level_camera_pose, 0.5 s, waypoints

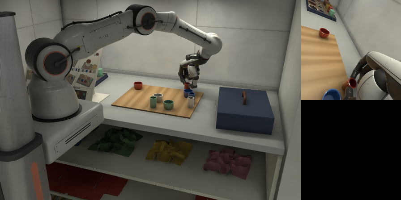R 195 542 1425, -1 100 3, -45 -3 89, 12, tips 24 42 154, 25 90 156, 9 62 99, -14 57 88, -30 57 80. Base. Camera 580, 0 40 92, 100 0 0
R549635606499600503455497589012t500500500i500500500m500500500r500500500l500500500 B500500500

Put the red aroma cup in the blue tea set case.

R545626607499600503454497589000t500502499i500497499m500501493r500501495l500501495
